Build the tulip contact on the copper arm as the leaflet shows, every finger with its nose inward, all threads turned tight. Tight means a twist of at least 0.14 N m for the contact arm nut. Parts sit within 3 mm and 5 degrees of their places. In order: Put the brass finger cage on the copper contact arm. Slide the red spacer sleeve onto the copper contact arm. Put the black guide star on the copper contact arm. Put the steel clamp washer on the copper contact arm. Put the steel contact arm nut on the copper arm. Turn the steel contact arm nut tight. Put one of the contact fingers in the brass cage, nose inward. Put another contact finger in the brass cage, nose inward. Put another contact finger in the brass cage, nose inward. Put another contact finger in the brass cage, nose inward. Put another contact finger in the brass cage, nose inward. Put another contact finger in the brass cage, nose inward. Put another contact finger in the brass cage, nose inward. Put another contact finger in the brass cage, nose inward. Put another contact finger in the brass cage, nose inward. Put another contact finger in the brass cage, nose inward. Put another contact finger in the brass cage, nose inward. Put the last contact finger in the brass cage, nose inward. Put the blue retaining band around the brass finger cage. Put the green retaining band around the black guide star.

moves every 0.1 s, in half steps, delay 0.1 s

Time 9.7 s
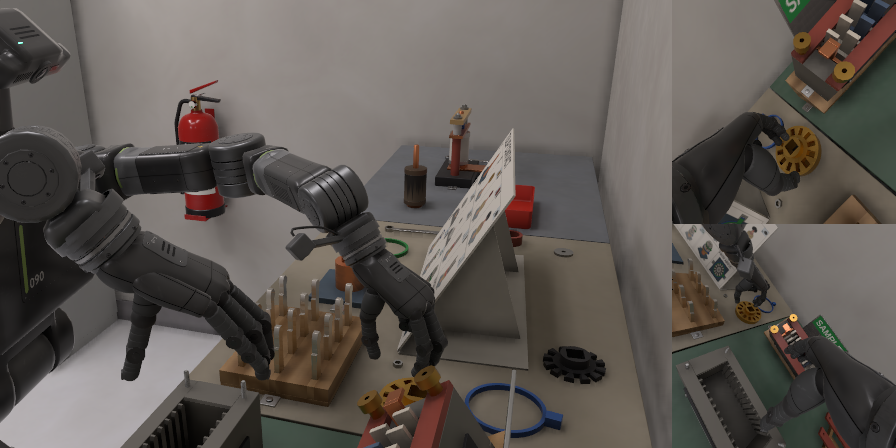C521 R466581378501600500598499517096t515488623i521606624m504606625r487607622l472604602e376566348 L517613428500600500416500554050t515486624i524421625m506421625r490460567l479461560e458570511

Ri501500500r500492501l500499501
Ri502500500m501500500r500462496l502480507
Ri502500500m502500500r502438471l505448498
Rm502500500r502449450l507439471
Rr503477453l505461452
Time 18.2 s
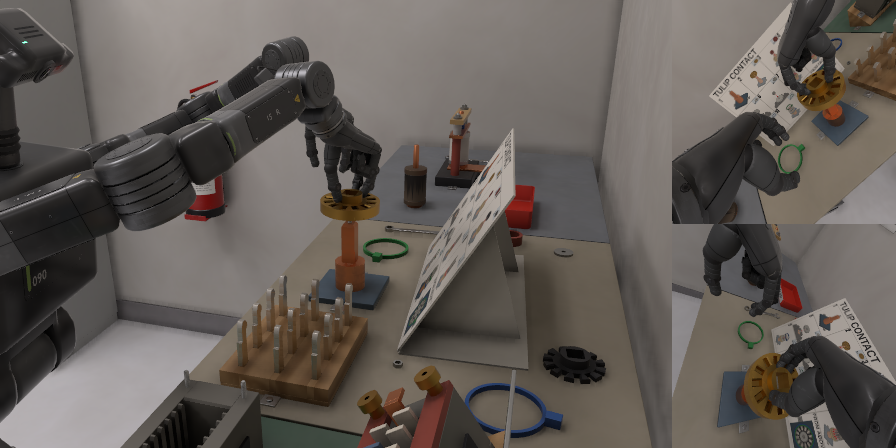C521 R504584513500600500574499567033t516522624i525569625m506571626r490543556l478541551e440554434 L495581551500600499413500550050t515486624i524421625m506421625r490460567l479461560e422569608

R494498498497498498500
R491506499496498495500
R493516500
R495518497499500497500t503541483
R497514498
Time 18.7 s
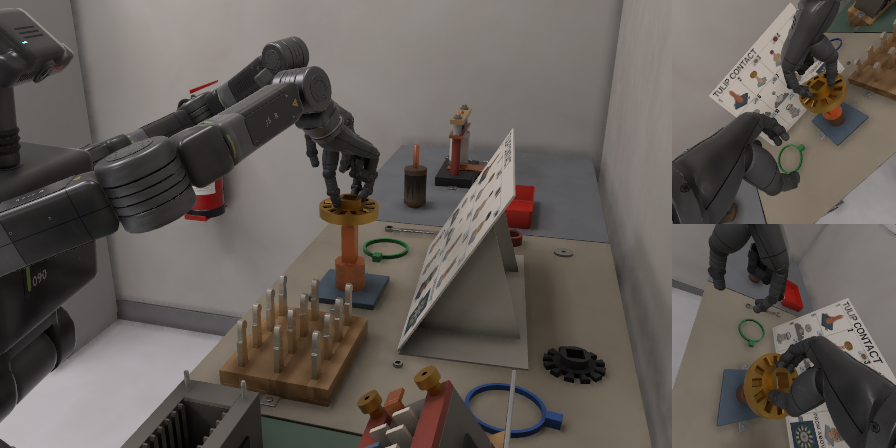C521 R503587513502600499574499568033t516522624i525569625m506571626r490543556l478541551e441555433 L495581551500600499413500550050t515486624i524421625m506421625r490460567l479461560e422569608

R497508498
R494508498
R495512497
R497522498
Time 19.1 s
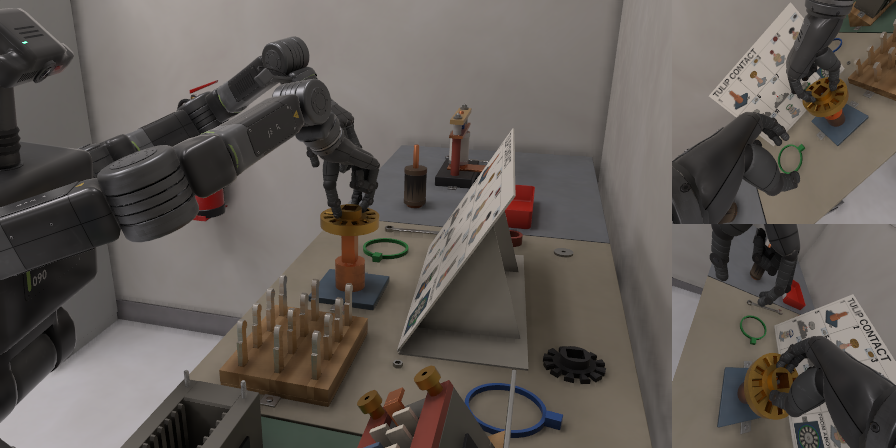C521 R503591513503600498574499568033t516522624i525569625m506571626r490543556l478541551e441557432 L495581551500600499413500550050t515486624i524421625m506421625r490460567l479461560e422569608

R497532498
R497536498e504516498
R497536498e504518498
R497532498e502516497
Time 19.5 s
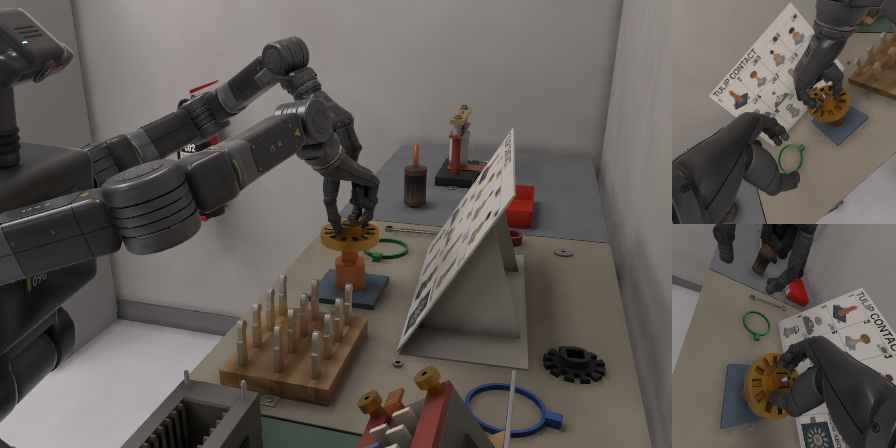C521 R504599513503600498574499568033t516522624i525569625m506571626r490543556l478541551e442561430 L495581551500600499413500550050t515486624i524421625m506421625r490460567l479461560e422569608

R497528498e503516499
R497518498e502508504
R497508498
R495500497
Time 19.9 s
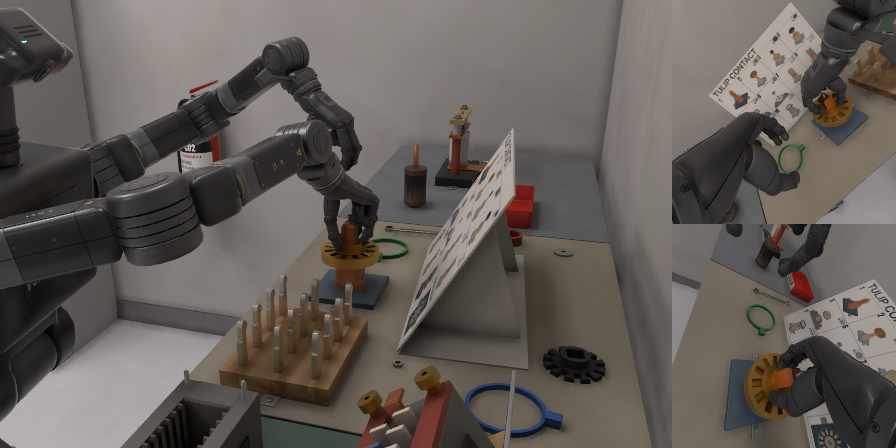C521 R504607513503600498574499568033t516522624i525569625m505571626r490543556l478541551e443564429 L495581551500600499413500550050t515486624i524421625m506421625r490460567l479461560e422569608

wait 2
R497498498t502532490i497483495m500483494
Rt500511498i499494499m500494498
Rt500499500i500501500m500501500
Rt500499500i500501500m500501500
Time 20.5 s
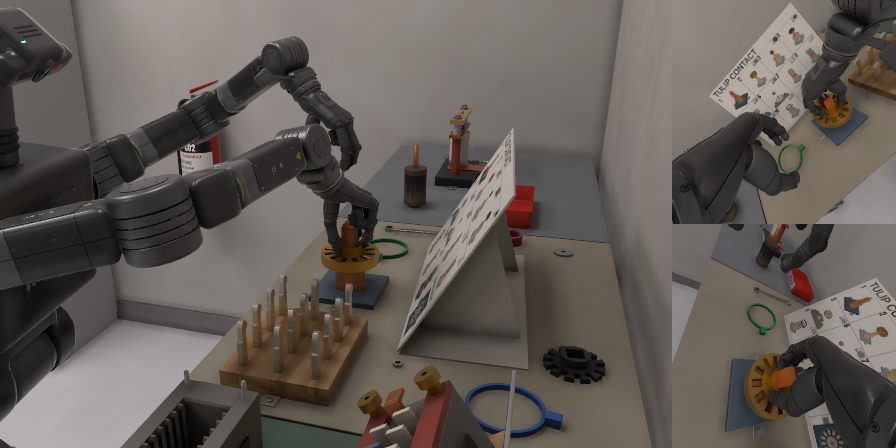C521 R503608513503600499574499568035t516521624i525570626m505572626r490543556l478541551e443565429 L495581551500600499413500550050t515486624i524421625m506421625r490460567l479461560e422569608

Rt500499500i500502500m500501500
Rt500499500i500502500m500502500
Rt500495500i500505500m500505500r500499501l500499501
Rt500496500m500505500r500497503l501498503
Rt500499500i499503500m501502500r500498506l501498505
